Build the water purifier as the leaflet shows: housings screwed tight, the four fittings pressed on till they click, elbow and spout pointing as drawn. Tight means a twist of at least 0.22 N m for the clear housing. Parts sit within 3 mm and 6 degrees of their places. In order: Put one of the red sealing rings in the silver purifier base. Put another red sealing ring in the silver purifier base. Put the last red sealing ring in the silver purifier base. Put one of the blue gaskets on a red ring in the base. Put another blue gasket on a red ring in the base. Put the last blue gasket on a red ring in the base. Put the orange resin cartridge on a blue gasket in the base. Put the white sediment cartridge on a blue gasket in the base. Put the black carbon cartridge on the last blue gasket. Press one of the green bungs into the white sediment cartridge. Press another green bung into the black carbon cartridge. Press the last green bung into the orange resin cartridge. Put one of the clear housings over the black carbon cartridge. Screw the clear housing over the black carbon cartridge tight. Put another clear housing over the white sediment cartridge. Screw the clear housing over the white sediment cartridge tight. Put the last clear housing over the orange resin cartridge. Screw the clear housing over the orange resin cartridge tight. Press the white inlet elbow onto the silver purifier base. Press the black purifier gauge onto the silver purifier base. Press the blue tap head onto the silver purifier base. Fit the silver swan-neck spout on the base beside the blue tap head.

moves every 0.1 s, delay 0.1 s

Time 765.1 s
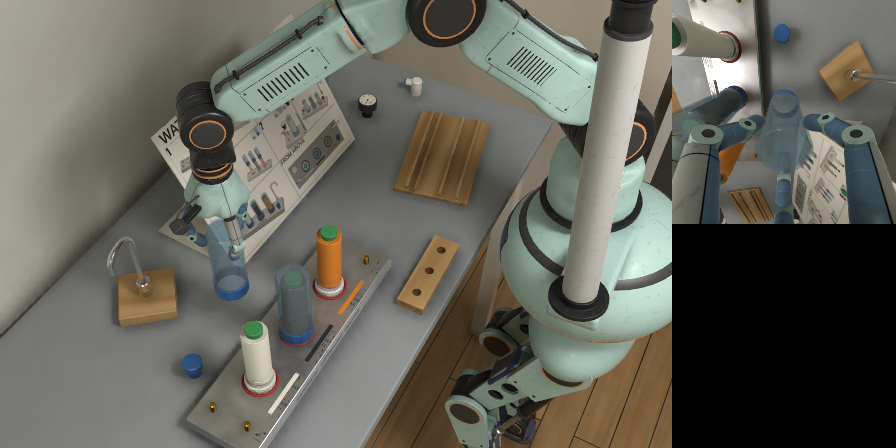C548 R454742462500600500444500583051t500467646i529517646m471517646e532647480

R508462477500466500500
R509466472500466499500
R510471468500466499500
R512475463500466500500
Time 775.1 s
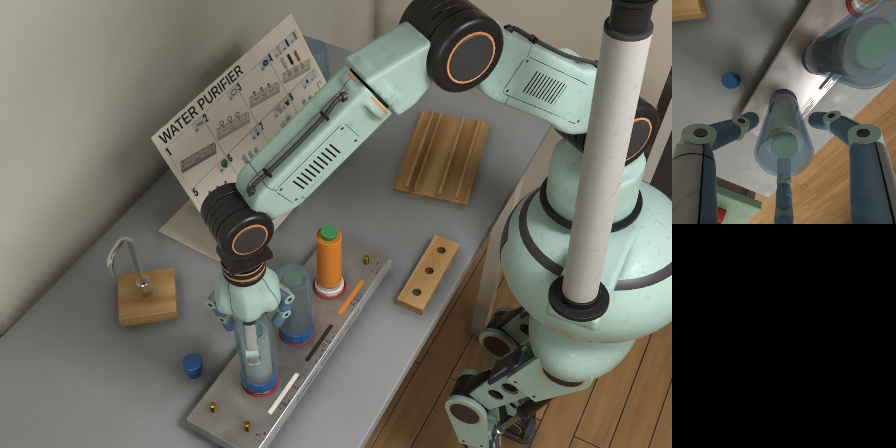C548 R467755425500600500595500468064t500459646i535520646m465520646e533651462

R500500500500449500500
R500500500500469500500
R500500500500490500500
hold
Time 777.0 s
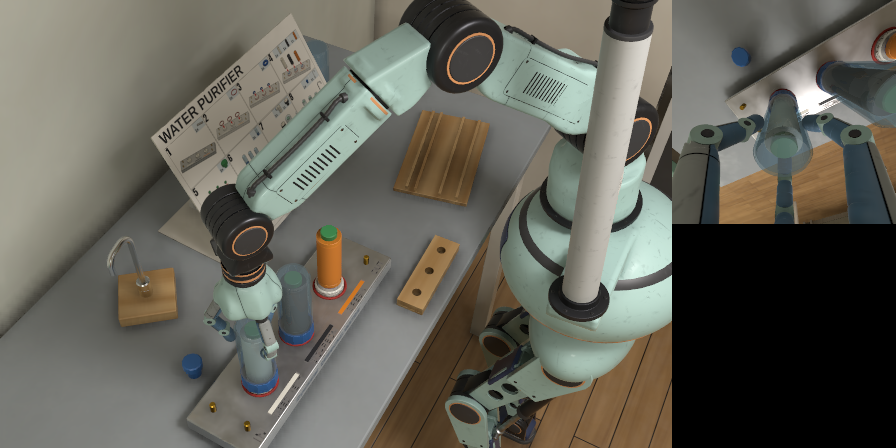C548 R467755425500600501600500492051t500466646i528516646m470519646e533652462

R500500500501554500500
R499500500501554500500
R499500500500554500500
R499500501500554500500
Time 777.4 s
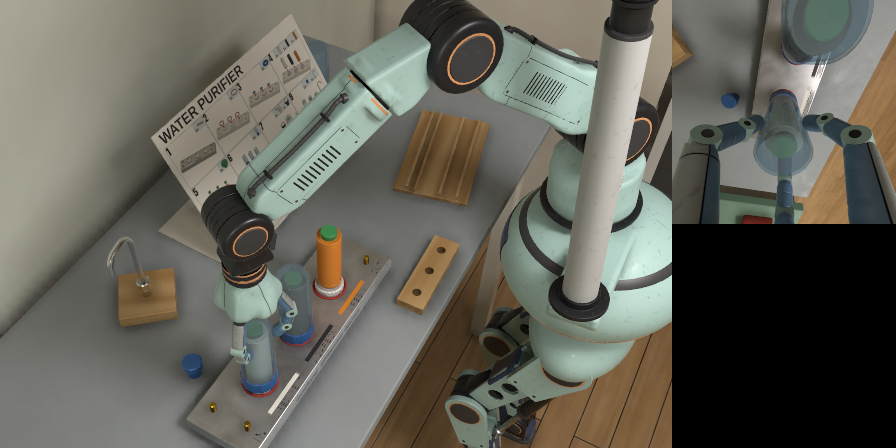C548 R467755424500600501562500422051t500466646i528516646m470519646e533652462

R499500501501554500500i485493495m513488495
R499500501501554500500
R499500501501554500500
R499500501500554501500
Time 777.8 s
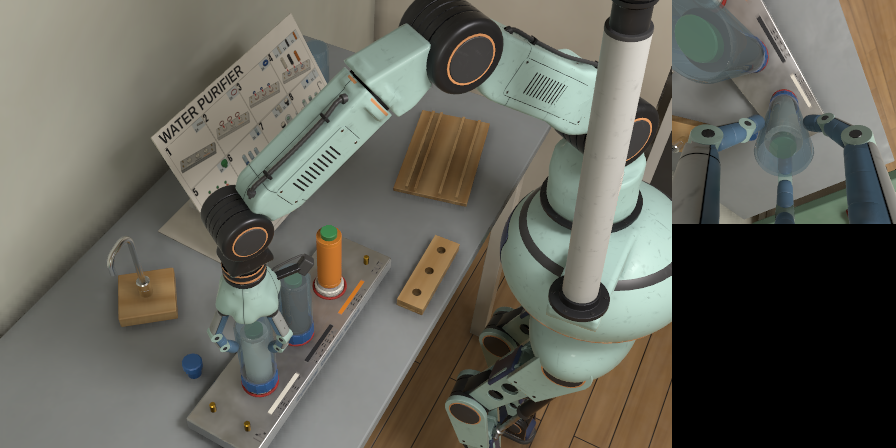C548 R468755424501600501485501401051t500467646i529517646m470519646e533652462

R499500502500555501500
R499500502501554500500
R499500502501554499500
R499500502501554500500
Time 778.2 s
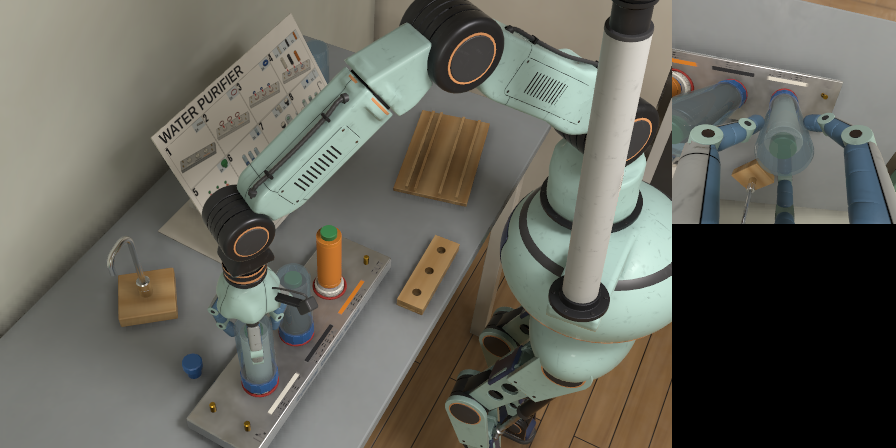C548 R467755424500600500417500444051t500466646i529517646m471519646e533652462

R499500503501554500500t500511497m512487496
R500500503500554500500
R500500502501554500500
R500500502501554500500
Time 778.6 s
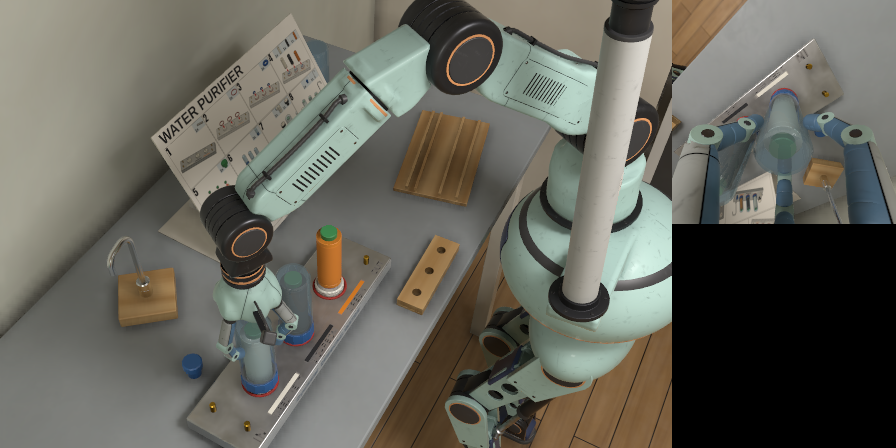C548 R467755424500600500402500522051t500466647i529516646m471518647e533652462

R501501502501554500500
R501501502500555500500
R501500502500555500500
R501500502501554500500
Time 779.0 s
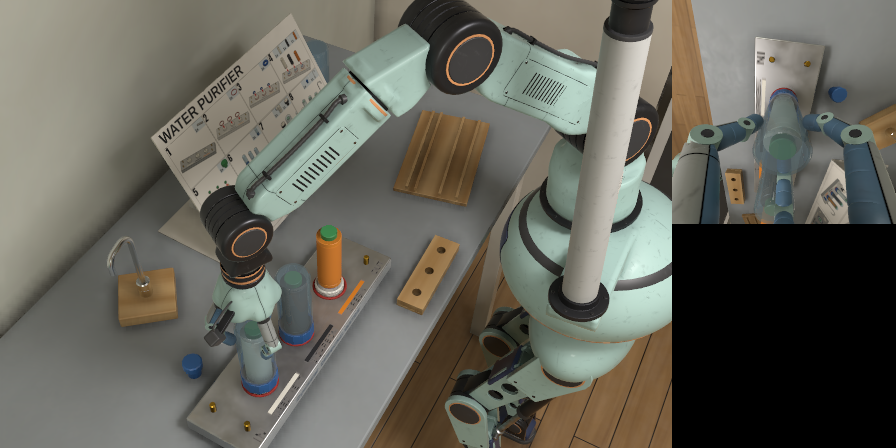C548 R467755424500600500450500586051t500465647i529515646m471517647e533652462

R501501501501553500500i485495495m512490495
R501501501501554500500
R501501501500554500500
R501501501500550500500
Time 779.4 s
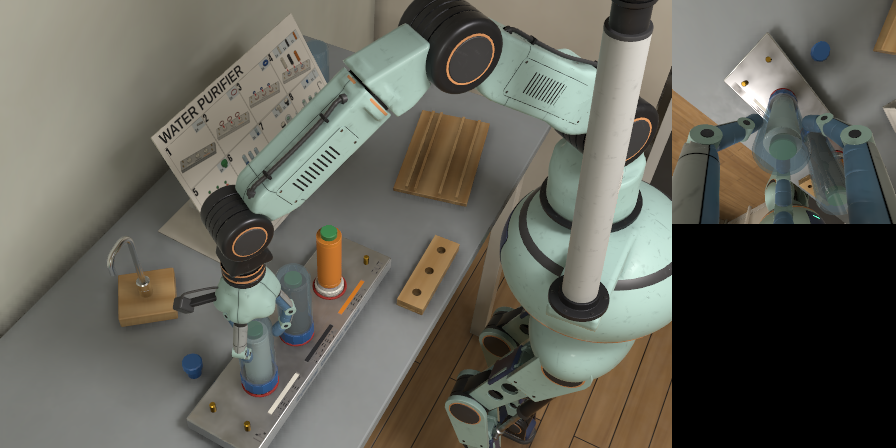C548 R467755424500600501529499596052t500465647i528516646m470516647e533652462

R501500500500531499500i487493495
R501500500501510499500
R501500500501502500500
hold
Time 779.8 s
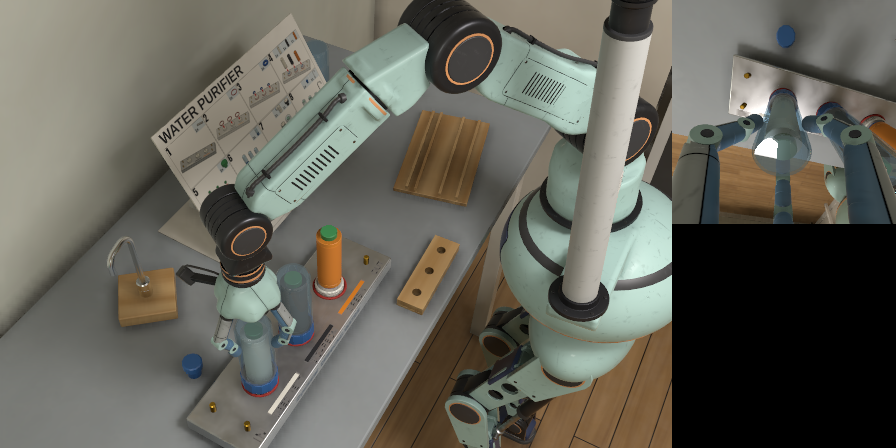C548 R467755425501600500570499571052t500465647i527516646m469516647e533652462

hold
R500500500500499500500t500510498i491495497m510493497
R500500500500498500500t500503499i497498499m504498499
R501500500500498500500t500499500i501500500m499500500
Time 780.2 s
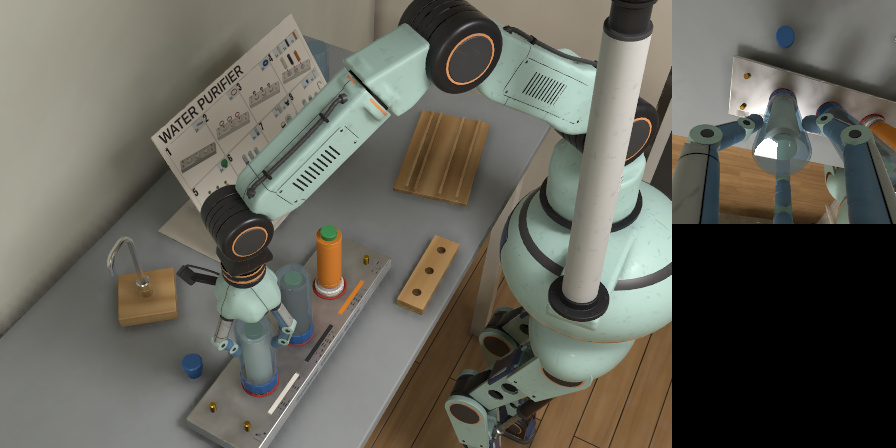C548 R467755425500600501570500571052t500465647i528516646m469516647e533652462

R501500500500494500500t500497500i503501500m497502500
R500500500500476500500t500495500i504502500m496503500
R500500500500456500500t500495500i506504500m496503500
R500501500500448499500t500498500m498502500
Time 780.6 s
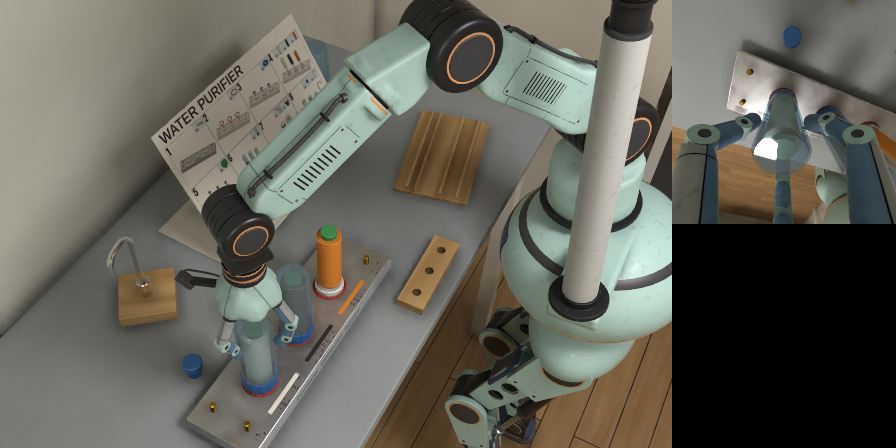C548 R467755425500600500557500582058t500461647i530517646m466518647e533652462

R500500500500447499500
R500500500499446500500
R500500500499446500500
R500500500500447500500m500501500
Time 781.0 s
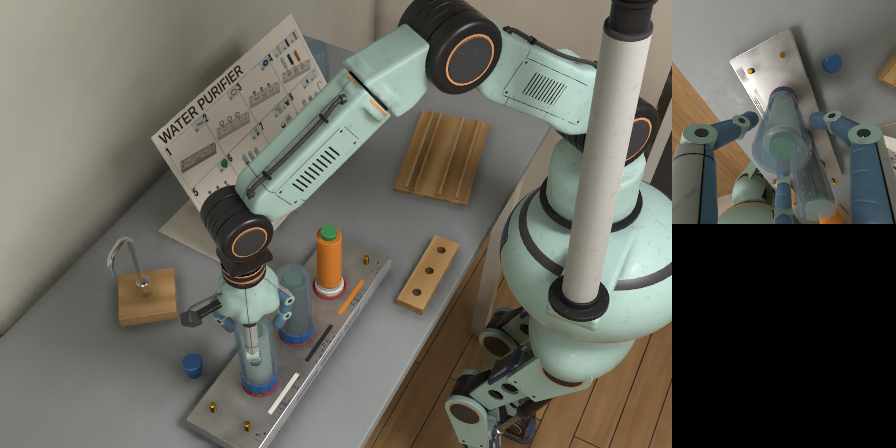C548 R467755425500600501480500598065t500459647i535520646m465520647e533652462

R499500500500446500500
R499500500499445500500
R500500500499446500500
R500500500500447500500
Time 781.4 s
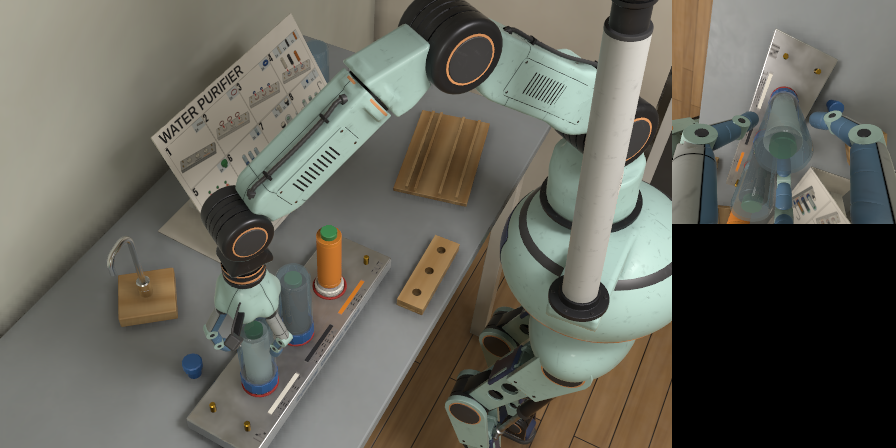C548 R467755425500600501415500552065t500459647i535521646m465520647e533652462

R500500500500446500500
R500500500500446499500
R500500500500446499500
R500500500500446500500
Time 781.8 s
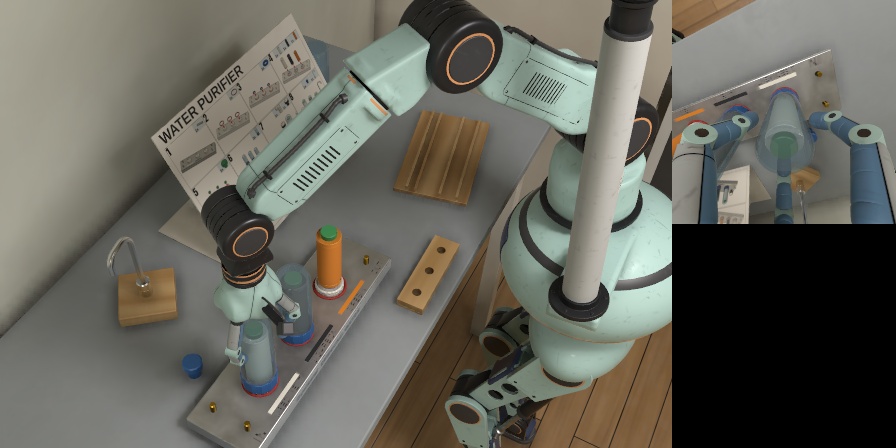C548 R467755425500600501403500474065t500459647i535521646m465520647e533652462

R500500500499446500500
R500500500499446500500
R500500500500446500500
R500500500500446500500
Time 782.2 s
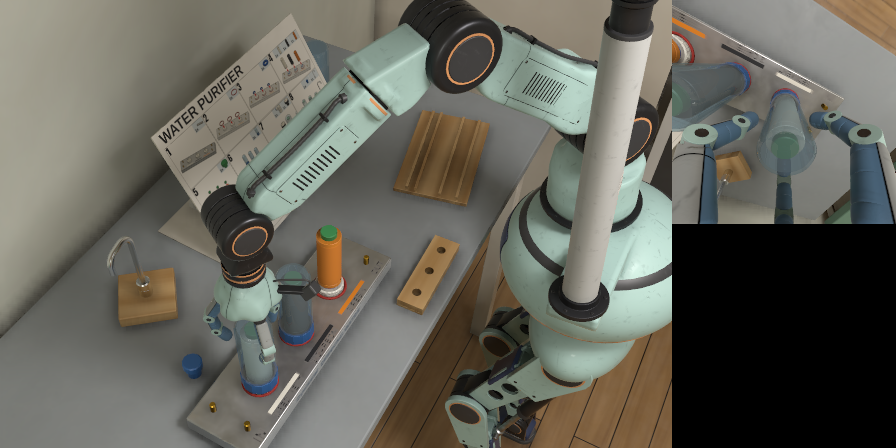C548 R467755425500600500453500412065t500459647i535521646m465520647e533652462

R500500500500446500500
R500500500500447500500
R500500500500446500500
R500500500500446500500
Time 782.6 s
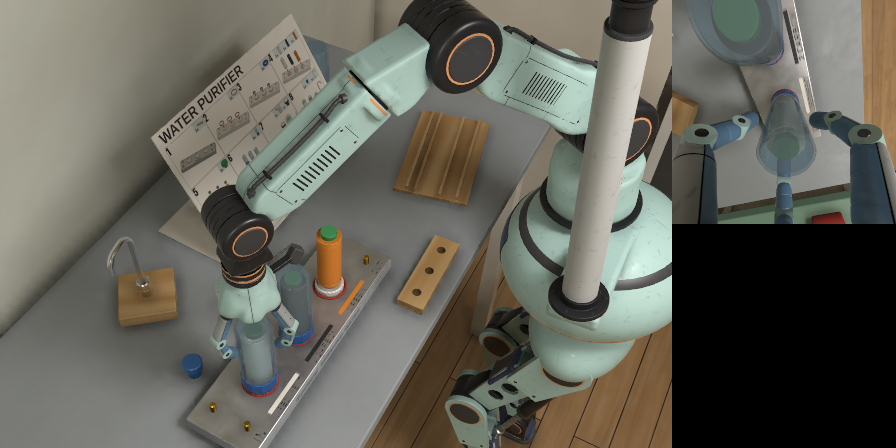C548 R467755425500600501532500405065t500459647i535521646m465520647e533652462

R500500500500446500500
R500500500500446500500
R500500500500447499500
R500500500499447499500
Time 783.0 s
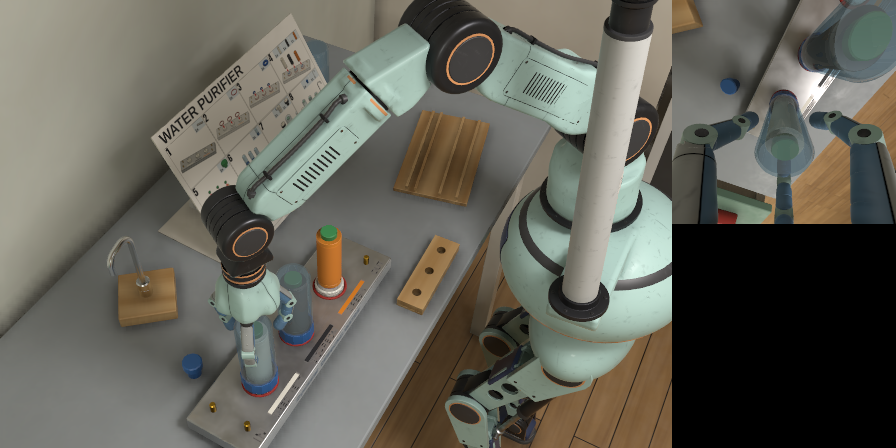C548 R467755425500600501591500460065t500459647i535521646m465520647e533652462

R500500500499449500500
R500500500500469501500
R500500500500489500500
hold
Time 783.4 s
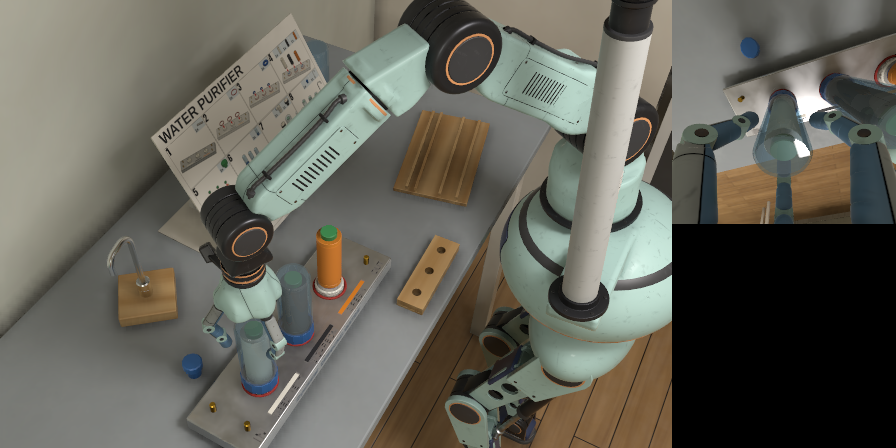C548 R467755425500600501597500525065t500459647i535521646m465520647e533652462

R500500500
Rt500507500i495497501m506497500
Rt500513500i490494501m511494500
Rt500513500i490494500m511494500
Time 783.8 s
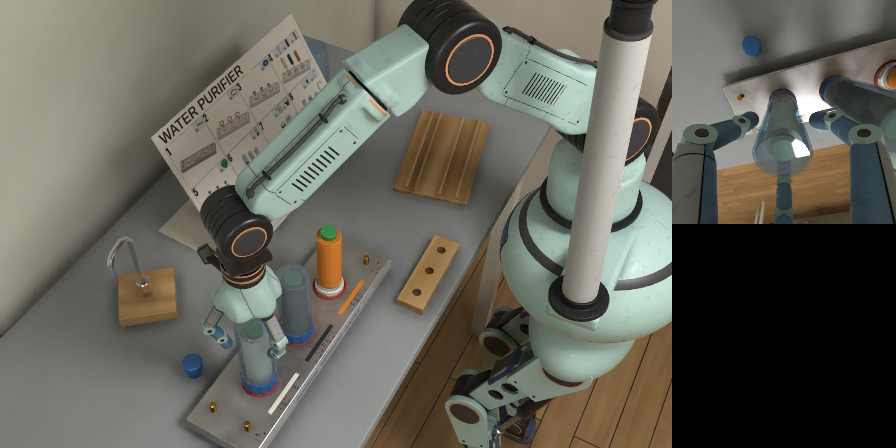C548 R467755425501600501596499526063t500461647i534520646m466520647e533652462

Rt500501499i489493499m500500499
Rt500505498i497498499m505496498
Rt500510496i492495496m511492495
Rt500515495i488493494m517490494
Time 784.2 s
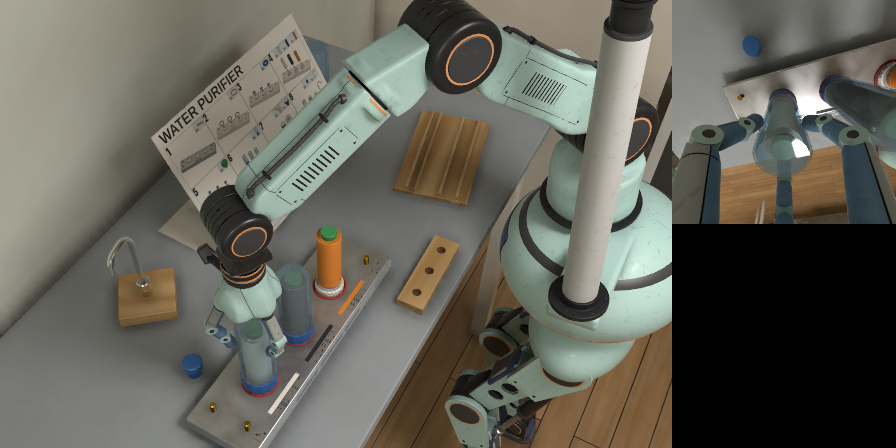C548 R467755425501600501596499526053t500465647i528516647m469518647e533652462

Ri487493495
R500499500500504500500t500514496m516490495
R500499500500523500500
R501499500500543500500t500513496
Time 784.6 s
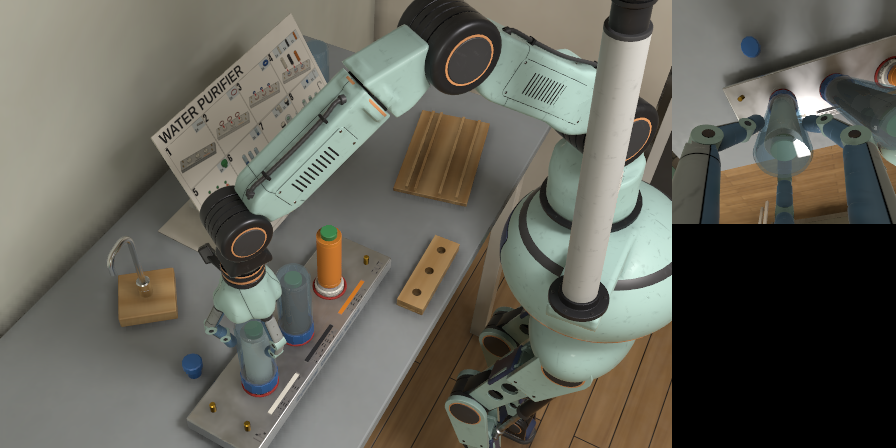C548 R467756424501600501598499519051t500467647i528516646m470519647e533652462

R500499500501552500500
R500500500501554500500m515488494
R500500500501554501500
R500499500500554501500
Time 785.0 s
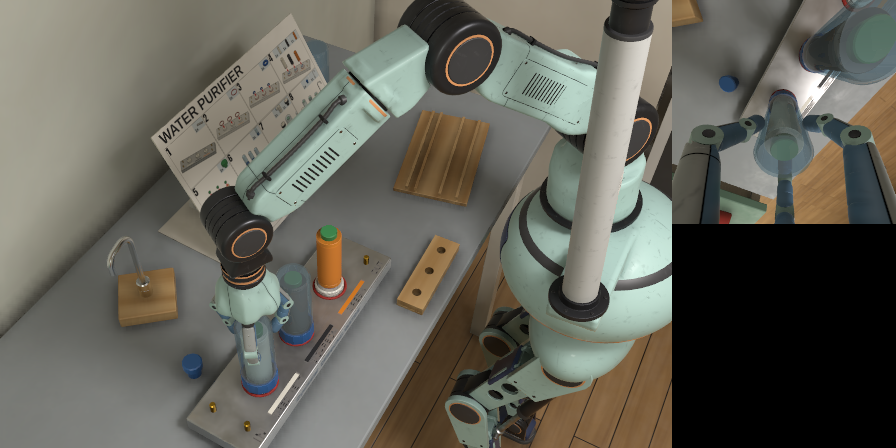C548 R467756424501600501584500445051t500467647i528516647m470519647e533652461

R499499501500554500500
R499500501501554500500
R499500501501554500500i486492495m514487495
R499500501500554500500
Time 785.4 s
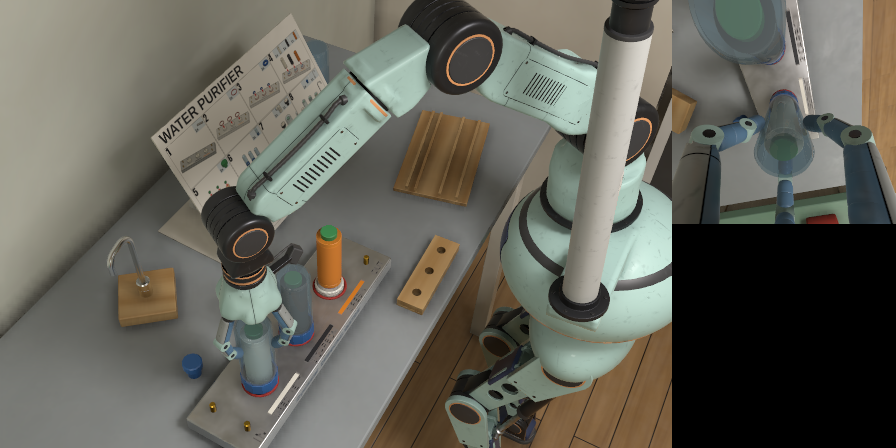C548 R467756424500600501517501401051t500467646i528517647m471519646e533652461

R499500501500554500500
R499500501501554500500
R499500502501554500500i485493495m513486495
R499500502501554500500
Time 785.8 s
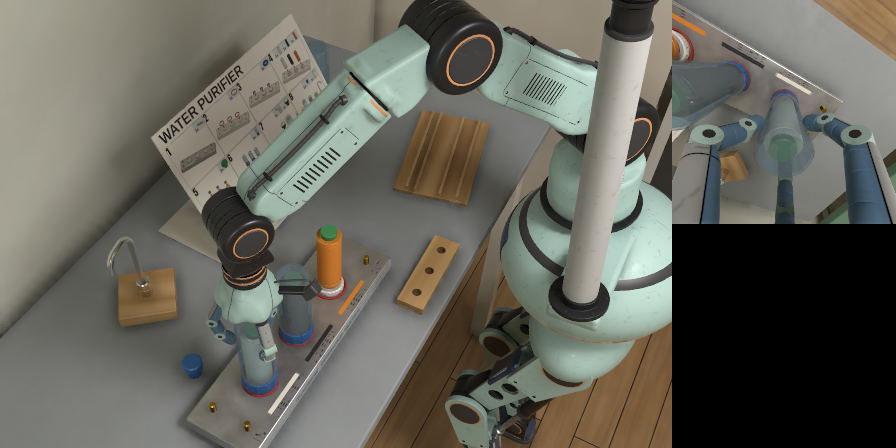C548 R467756424500600500439500421051t500467647i529516647m471519646e533652461

R499500502501554500500
R499500502501554500500
R499500502501554500500
R500500503500554500500
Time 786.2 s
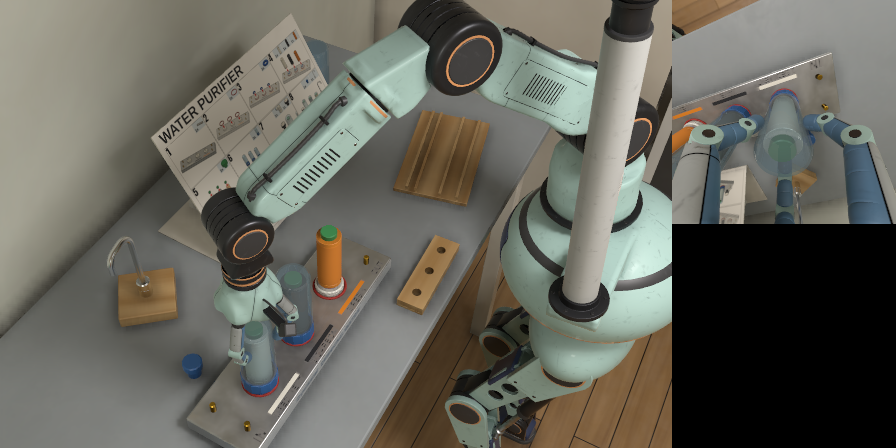C548 R467756424500600501400500491051t500466647i529516647m471518646e533652461

R500500503500554500500i484495495m512486495
R500500503501554500500
R501500502501554500500
R501500502500554500500
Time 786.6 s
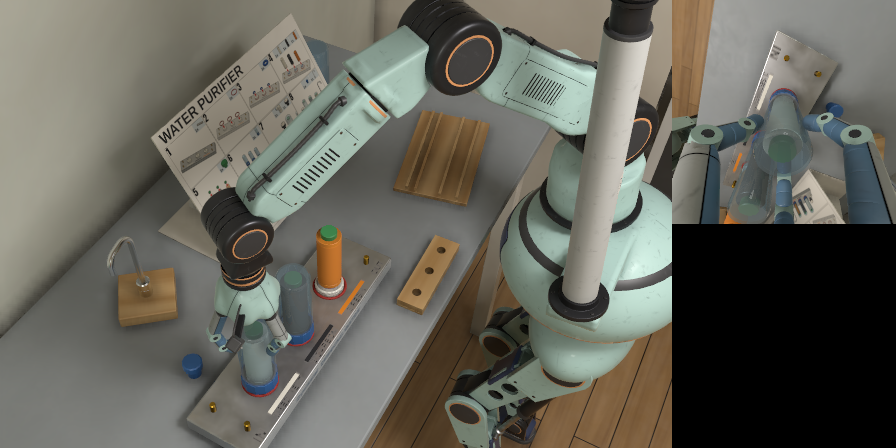C548 R467756424500600501425499566051t500466647i528516646m471517647e533652461

R501500502500554499500
R501500502501554499500
R501500502501554500500
R502500501501554500500
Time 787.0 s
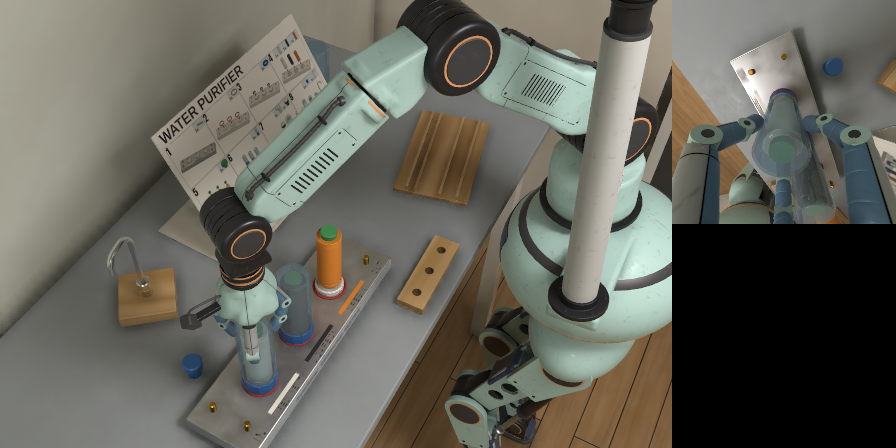C548 R467756424500600501498499600051t500466647i527516646m469517647e533652461

R502500501500554500500
R501500501500550500500i487494495m514489494
R501500501500531500500
R501500500501511500500
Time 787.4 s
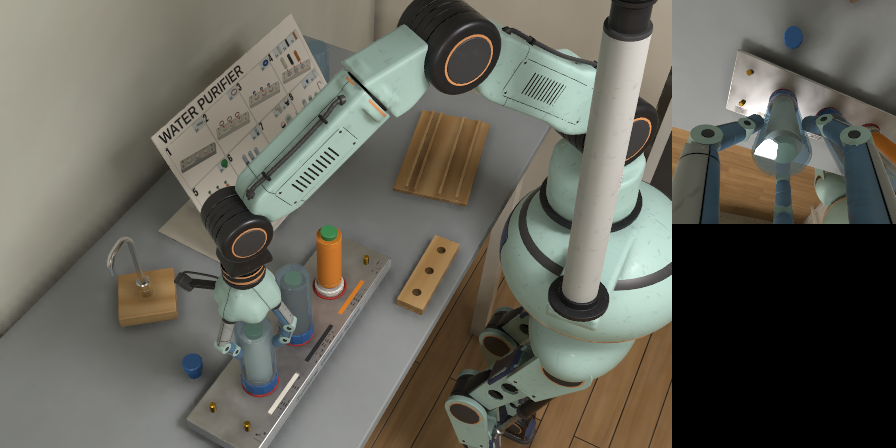C548 R467756425500600500566500575051t500466647i527516646m469517647e533652462

hold
R501500500500500500500
hold
Rt500511497i491495497m511491496
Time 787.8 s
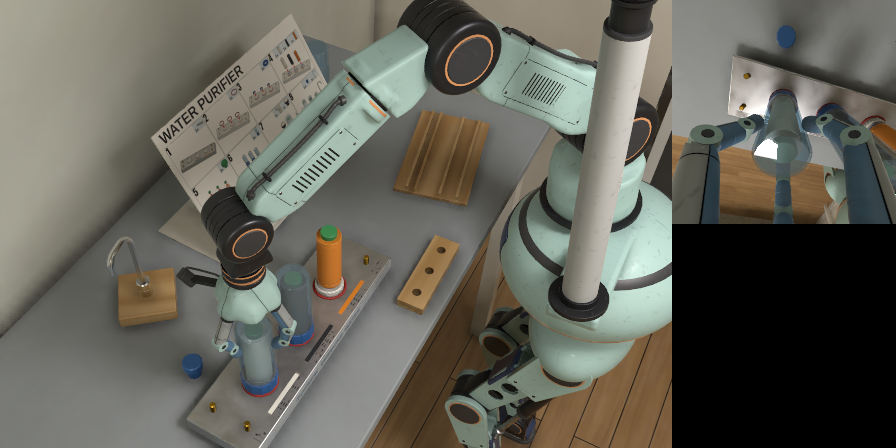C548 R467756425500600500570500572051t500466647i527516646m469516647e533652462

Rt500504499i497498499m504497499
R501500500500499500500t500499500i501501500m499501500
R501500500500497500500t500497500i502502500m497502500
R501500500500493500500t500495500i504503500m496502500
R500500500500476500500t500495500i507504500m496503500
R500500500500457500500i505503500m498502500
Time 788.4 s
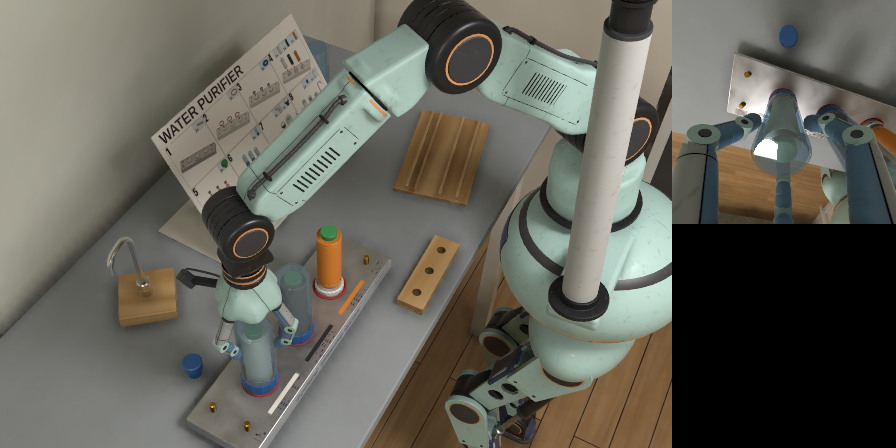C548 R467756425500600500566500575058t500462647i530518646m466518647e533652462

R500500500500448499500t500499500
R500500500500447499500i501500500
R500500500499446500500t500501500
R500499500499446500500
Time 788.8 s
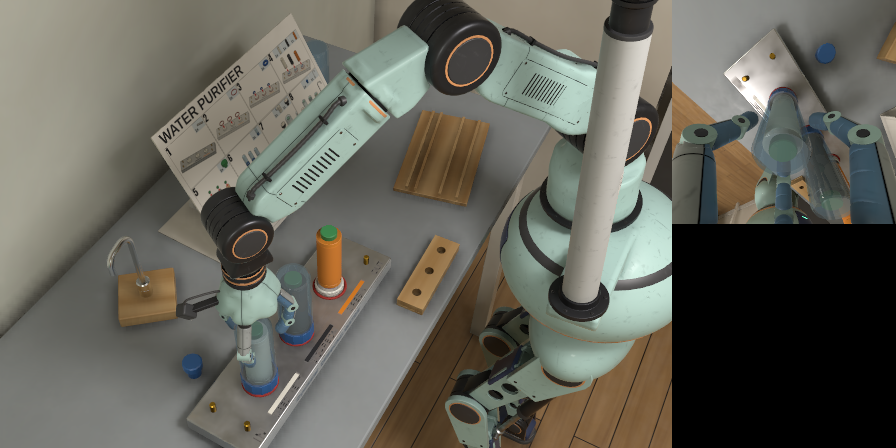C548 R467756425501600501500499600065t500459647i534520646m465520647e533652461

R500499500500446500500
R500500500500447500500
R500501500499447500500
R499500500499446500500
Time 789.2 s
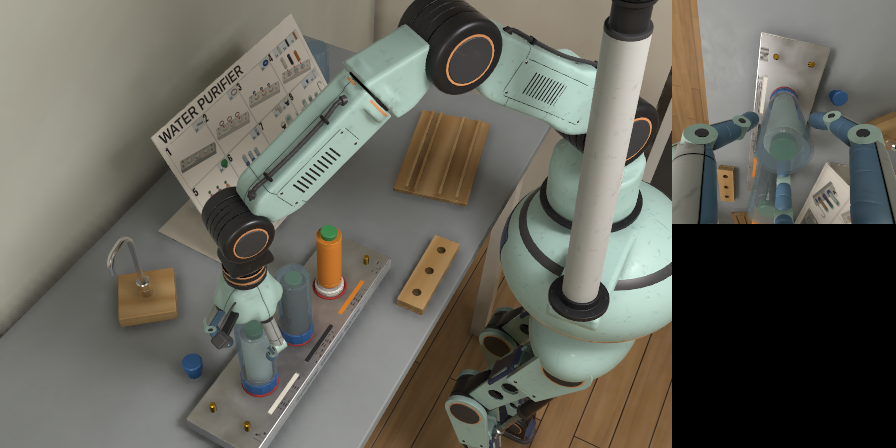C548 R467756425500600501427499569065t500459647i535520646m465520647e533652461

R499500500500446500500
R500500500500446499500
R500500500500446499500
R500500500500446500500
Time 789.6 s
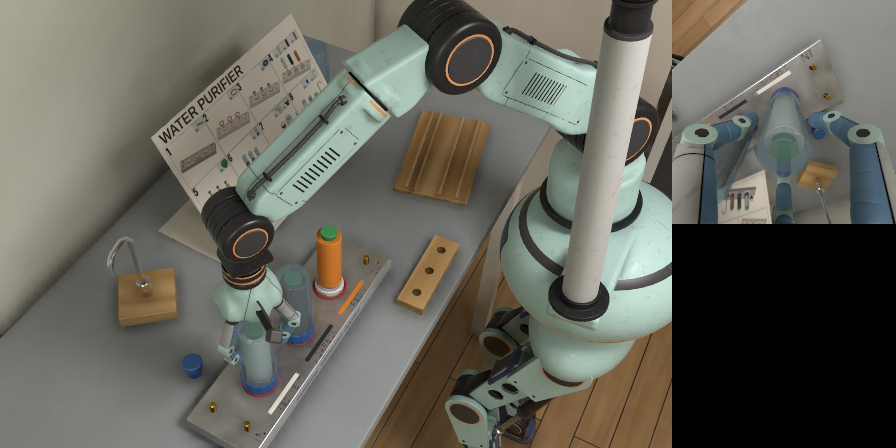C548 R467756425500600501400500493065t500459647i535520646m465520647e533652461

R500500500499447500500
R500500500499446500500
R500500500500446500500
R500500500500447500500
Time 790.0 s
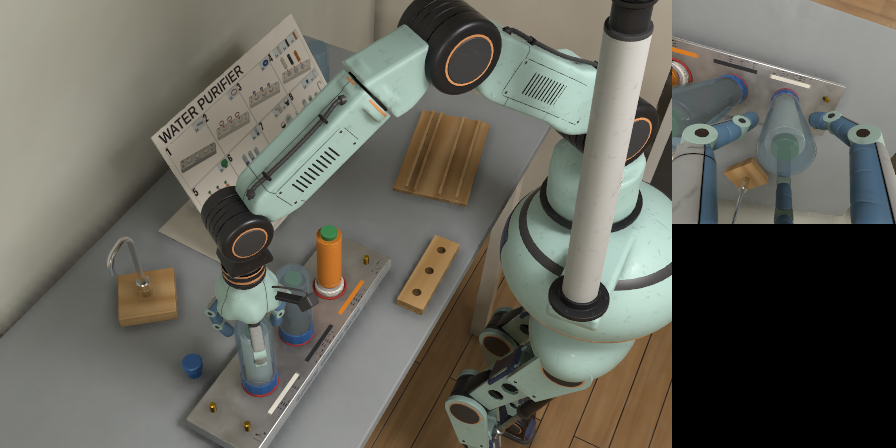C548 R467756425500600500437500423065t500459647i535520646m465520647e533652462

R500500500500446500500
R500500500500446500500
R500500500500446500500
R500500500500446500500
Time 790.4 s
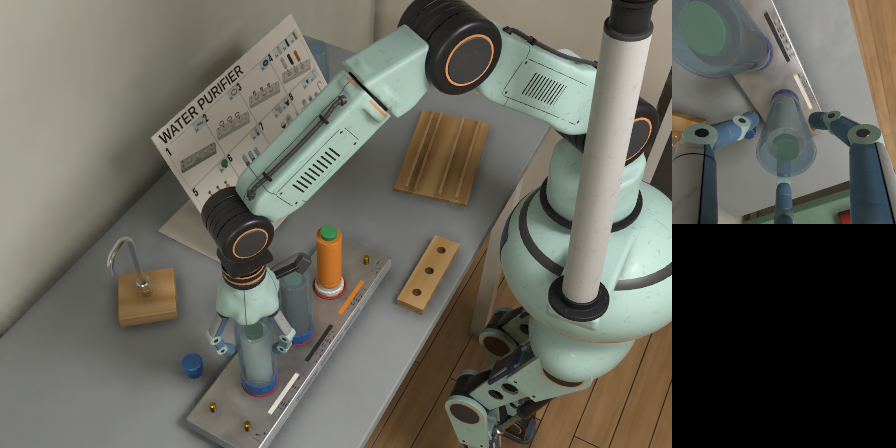C548 R467756425500600501512501401065t500459647i535520646m465520647e533652462

R500500500500447500500
R500500500500446499500
R500500500499447499500
R500500500499447500500
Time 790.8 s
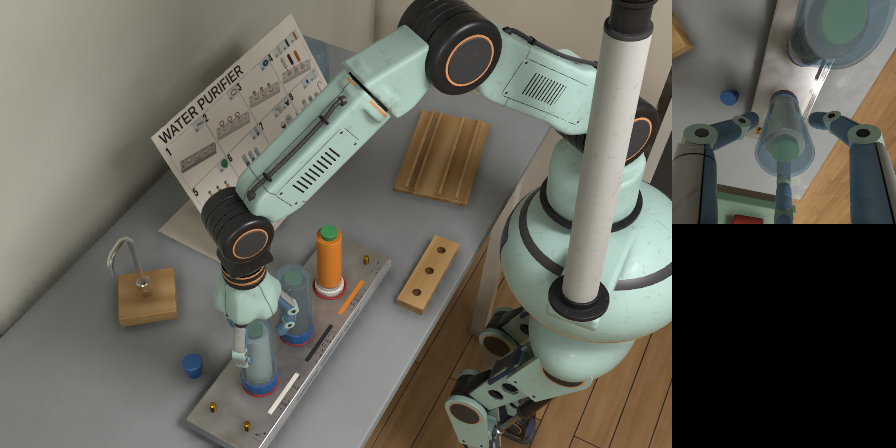C548 R467756425500600501581500442065t500459647i535520646m465520647e533652461

R500500500499446500500
R500500500500450500500
R500500500500469500500
R500500500500489500500
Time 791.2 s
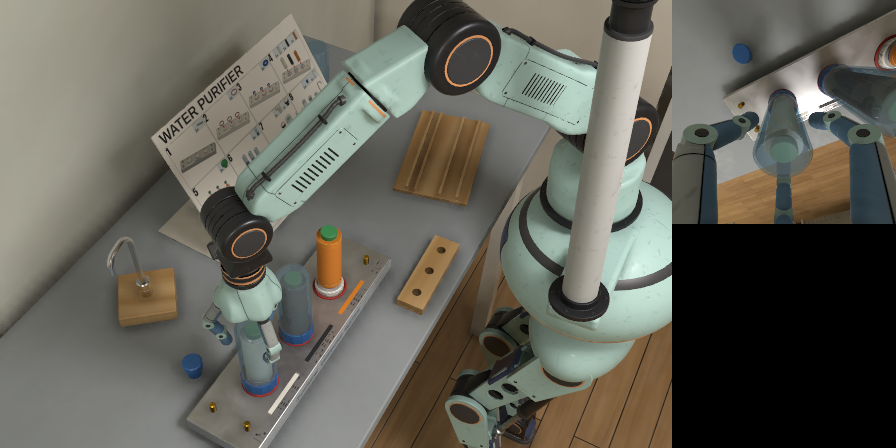C548 R467756425501600501599499517065t500459647i535520646m465520647e533652461

hold
hold
Rt500507500i495497500m505497500
Rt500513500i490494500m511494500
Rt500513500i490494500
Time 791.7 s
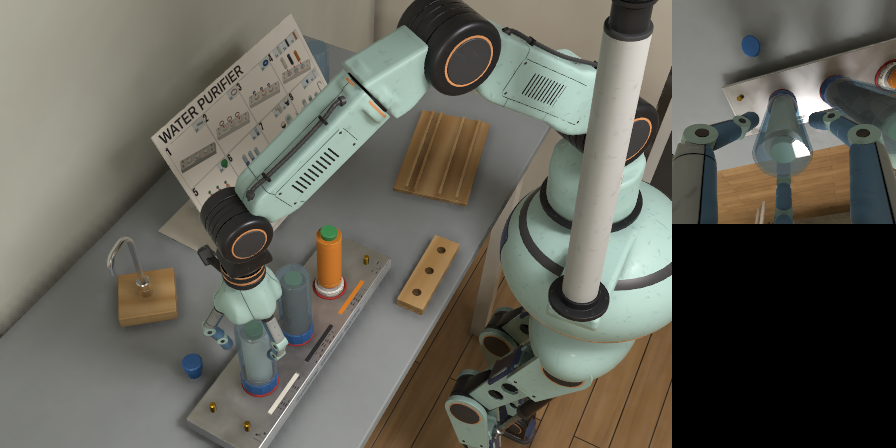C548 R467756425501600501597499526062t500461647i534520646m465520647e533652461

Rt500500499i490494500m500501499
Rt500505498i497498499m505497498
Rt500510496i492496496m511493496
Rt500515496i488493495m517490495
Ri487493495
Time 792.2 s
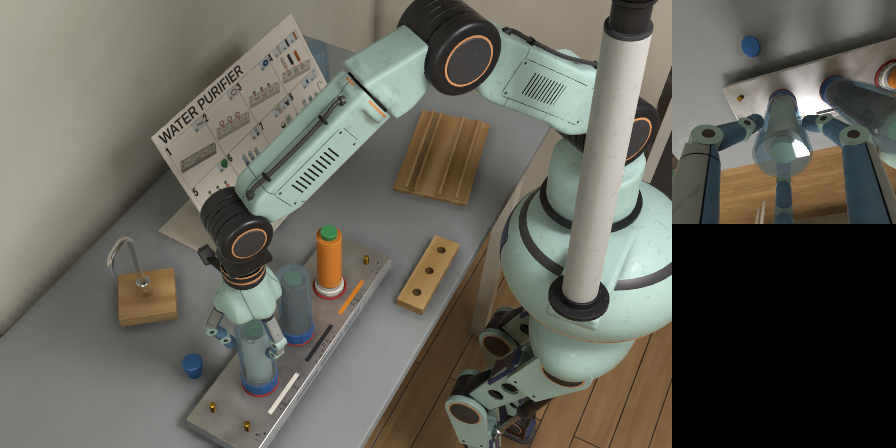C548 R467756425501600501597499526052t500466647i528516647m468518647e533652461

R501499500500503500500
R501499500500522500500
R501500500500542500500
R500500500500550500500
